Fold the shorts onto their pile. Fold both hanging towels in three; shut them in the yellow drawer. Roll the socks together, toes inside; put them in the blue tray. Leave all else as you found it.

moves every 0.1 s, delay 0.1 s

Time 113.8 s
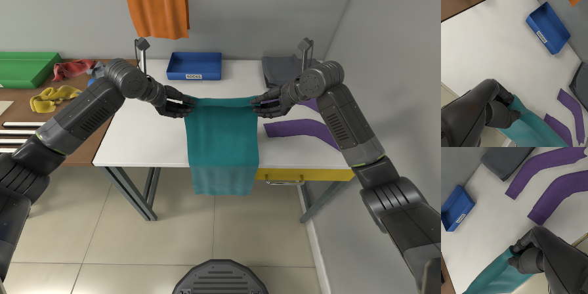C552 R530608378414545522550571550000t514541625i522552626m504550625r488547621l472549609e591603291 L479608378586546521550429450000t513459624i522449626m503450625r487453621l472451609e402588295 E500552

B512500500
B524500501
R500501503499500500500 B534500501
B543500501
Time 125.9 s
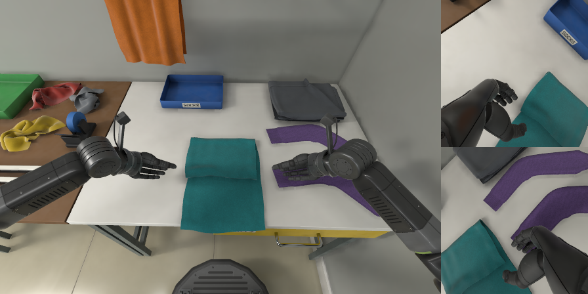C552 R549637337420559515557565550051t515514624i521580625m504580625r488581622l472582609e614609252 L461637338580559513556435449051t515486624i521420625m504420625r488420621l472418609e380591265 E500552

R499498497512488494500 L501498496512512506500
R499498496513488494500e510491491 L501498496513512506500
R499498495513488493500 L501498495513512506500
R499498494513488493500 L501498495513512506500
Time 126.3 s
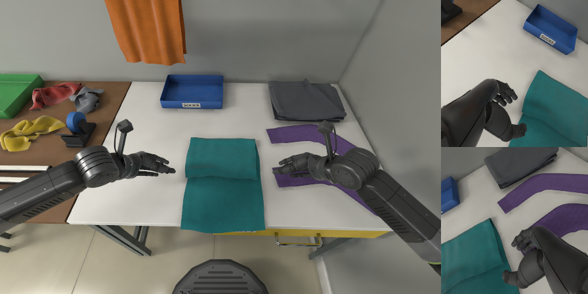C552 R549637335424564512552548571052t515513624i521580625m504580625r488581622l472582609e618606248 L461637336576564510550452428052t515487624i521420625m504420625r488420621l472417609e378590262 E500552

R499499494512488494500 L501499494512512506500
R499499494512488494500 L501498493513512506500
R499499493513488494500 L502499493513512506500
R498498492513488494500 L502499493512512506500
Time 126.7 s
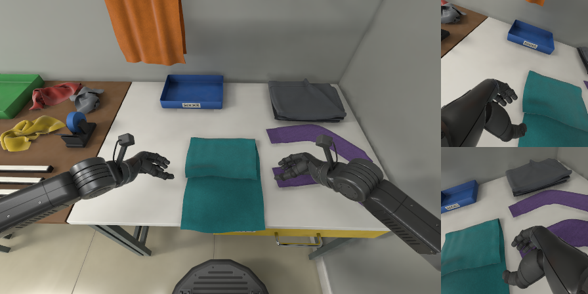C552 R549637333428569511541529586052t515513624i521580625m504580625r488581622l472582609e621603244 L461636334572569510539471413052t515487624i521420625m504420625r488420621l472417609e375588258 E500552

R498498492513488494500 L502498492513512506500
R498499492512488494500 L501499491513512506500
R498499491512488494500 L501499491512512506500
R498499490513488494500 L502499490513512506500
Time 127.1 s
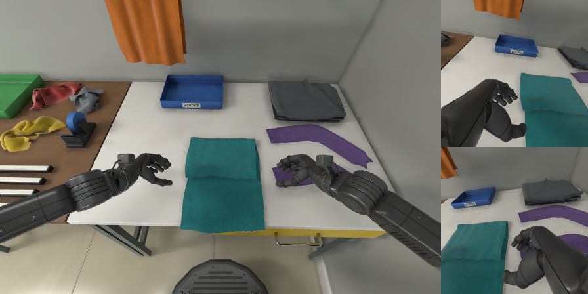C552 R548636329433573512526508596052t515513624i521580625m504580625r488581622l472582609e625599240 L462636330567573510524492403052t515487624i521420625m504420625r488420621l472417609e374586255 E500552

R498499490513488494500 L502499490513512506500
R498499490512488493500 L502499490513512506500
R498499489512488493500 L502499490512512506500e497494494
R498500489513488494500 L502500489512512506500e496494493
